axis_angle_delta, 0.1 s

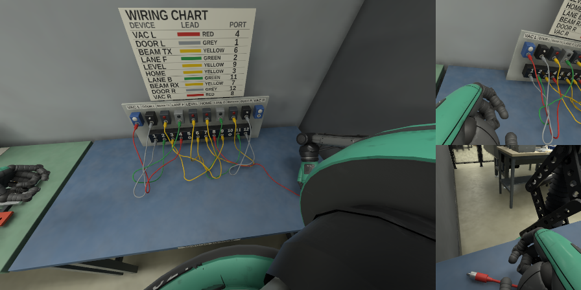R 121 -515 57, -49 -28 -83, -51 86 1, 11, tips 17 29 106, 17 66 108, 7 44 74, -10 41 66, -21 39 60. L 481 289 224, -22 -73 -65, -97 24 5, 11, tips 18 -28 106, 17 -65 108, 6 -43 74, -10 -40 66, -21 -39 60. Base. Head -28 45. Camera 80 -38 597, 61 -33 -72, -47 -88 1

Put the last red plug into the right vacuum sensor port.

right position: -2.1 -1.3 -1.7; rotation: -0.02 0.00 1.00 2.9; gripper: 1.1; thumb: 0.0 0.0 0.0; index: 0.0 0.0 0.0; middle: 0.0 -0.1 -0.1; ring: 0.0 0.0 0.0; little: 0.0 0.0 0.0
left position: 0.0 0.0 0.0; gripper: 1.2; thumb: 0.0 0.1 0.1; index: 0.0 0.0 0.0; middle: 0.0 0.0 0.0; ring: 0.0 0.0 -0.1; little: 0.0 0.0 0.0
base: 0.0 0.0 0.0
head: 0.2 0.0
